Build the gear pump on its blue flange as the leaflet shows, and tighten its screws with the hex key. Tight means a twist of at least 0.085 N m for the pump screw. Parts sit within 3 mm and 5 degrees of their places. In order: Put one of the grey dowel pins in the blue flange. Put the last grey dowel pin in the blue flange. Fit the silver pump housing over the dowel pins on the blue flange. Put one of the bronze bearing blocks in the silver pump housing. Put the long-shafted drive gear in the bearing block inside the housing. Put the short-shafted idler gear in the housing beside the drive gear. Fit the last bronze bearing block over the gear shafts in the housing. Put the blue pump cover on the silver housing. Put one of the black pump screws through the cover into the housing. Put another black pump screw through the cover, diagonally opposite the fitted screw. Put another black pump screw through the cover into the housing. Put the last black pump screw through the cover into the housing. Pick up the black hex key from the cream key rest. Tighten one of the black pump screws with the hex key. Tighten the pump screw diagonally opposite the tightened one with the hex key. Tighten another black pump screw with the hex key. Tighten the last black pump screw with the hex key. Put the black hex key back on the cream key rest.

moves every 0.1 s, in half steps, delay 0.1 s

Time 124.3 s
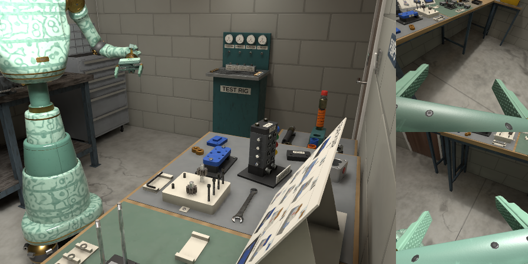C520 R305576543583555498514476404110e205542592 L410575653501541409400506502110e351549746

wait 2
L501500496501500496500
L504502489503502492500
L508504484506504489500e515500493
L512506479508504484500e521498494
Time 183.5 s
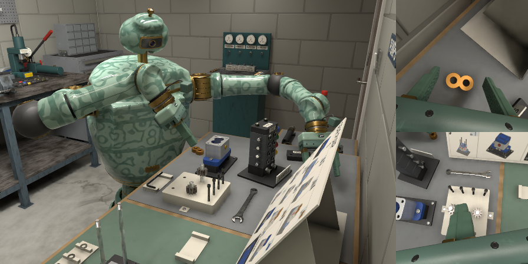C520 R498584452557582493488500401000e400560436 L593614460502580440400500497075e581567565

L498524499
L498520499
L500518500
L499516502
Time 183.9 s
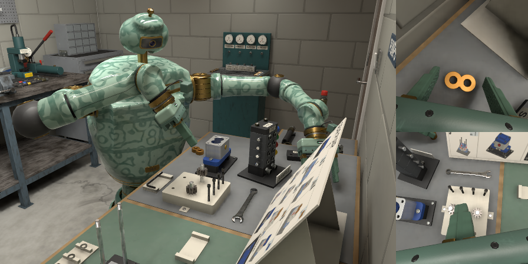C520 R498584452557582493488500401000e400560436 L593619460502580440400500497075e581569565

L499510502
L499506502
hold
hold
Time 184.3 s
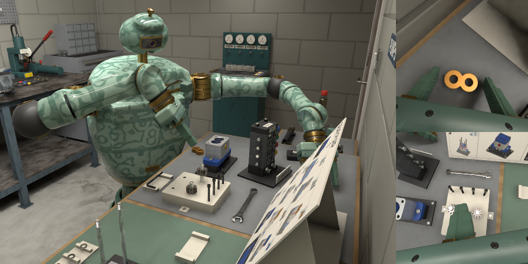C520 R498584452557582493488500401000e400560436 L593622460502580440400500497075e581570565

L500498500499500502460
L500498500499502502460
L497498501500502500460
L497498501500500500490
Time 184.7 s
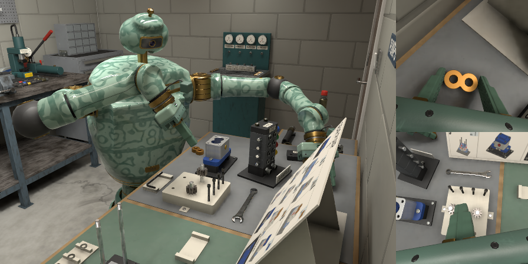C520 R498584452557582493488500401000e400560436 L593622460501580439400500498057e581570565

L500498500500500500490
L500498500500500500490
hold
hold
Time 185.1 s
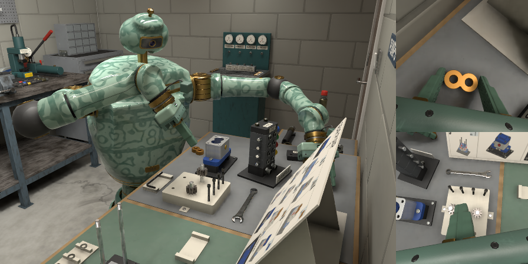C520 R498584452557582493488500401000e400560436 L593622460501580440400500498057e581570565

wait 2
R480484491500504500500 L497488501
R459466478500508500500 L498474499
R439448467500514500500 L500454494498498499500
R426436458500522500500 L498440487
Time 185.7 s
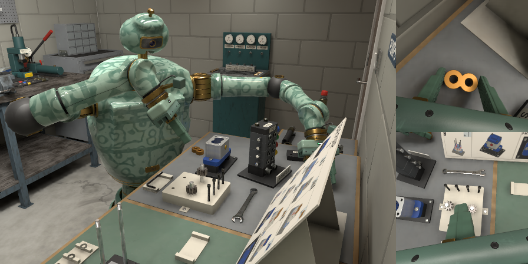C520 R492579449557582490484500401000e396558436 L593618460501580440400500498057e581569565

R421432454500526500500 L491420478500496500500
R417430451500528500500 L481398470501492498500
R417430453500526500500 L462392468501490498500e490446467
R422434457500522500500 L445396469500490500500
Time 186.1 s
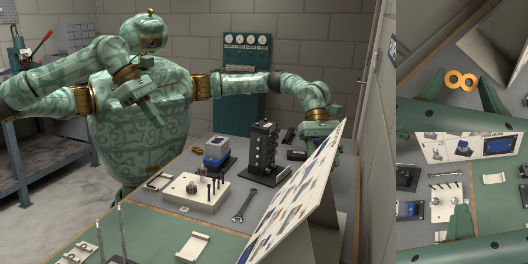C520 R475564439555581480465500406000e381550440 L590600454504580440400500493057e580563561

R436446464499518502500 L428406469500488500500
R454460474501512503500 L415418471500488500500
R475480487 L403432475500486500500
R492494497 L395442479499486502500
